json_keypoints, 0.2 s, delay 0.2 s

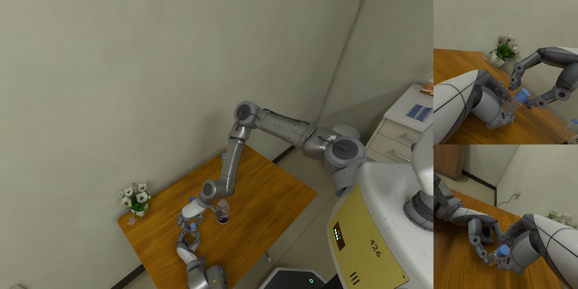R 592 -231 80, 0 1 -100, 94 35 1, 32, tips 15 27 134, 25 74 135, 6 75 135, -11 75 131. L 594 -224 32, -21 -94 -25, -97 22 0, 21, tips 15 -28 135, 26 -66 136, 8 -66 136, -12 -47 60. Camera 456 247 1017, 4 -74 -67, -100 -5 0
{"right": {"points": [591.7, -231.6, 199.8, 567.8, -239.7, 79.7, 616.3, -221.9, 80.0], "thumb": [14.6, 26.7, 134.5], "index": [24.8, 74.1, 135.1], "middle": [6.4, 75.0, 135.3], "ring": [-11.1, 75.3, 130.8]}, "left": {"points": [619.8, -110.8, 61.4, 573.8, -219.6, 31.7, 614.2, -228.8, 31.8], "thumb": [14.9, -28.4, 134.6], "index": [25.6, -66.0, 136.1], "middle": [7.6, -66.2, 135.6], "ring": [-11.5, -46.9, 60.2]}}

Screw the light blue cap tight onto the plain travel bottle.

{"right": {"points": [594.8, -233.9, 199.5, 582.7, -255.4, 79.2, 602.4, -207.2, 79.9], "thumb": [14.9, 26.7, 134.5], "middle": [6.3, 75.1, 135.3]}, "left": {"points": [619.8, -110.9, 60.7, 581.2, -221.3, 31.1, 607.0, -227.2, 31.1], "thumb": [17.9, -55.5, 126.6], "index": [23.3, -52.1, 131.1], "middle": [6.2, -52.9, 130.1], "ring": [-11.0, -46.2, 60.3]}}
